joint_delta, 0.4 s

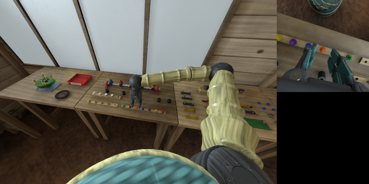R joints 93 56 77 125 85 80 -79, 596 -207 62, 1 0 -100, 54 84 1, 44. Torso joints 667. Head -22 43. Camera 127 -32 670, 67 -28 -69, -38 -93 0

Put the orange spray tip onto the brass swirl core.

R498500499499498497499500
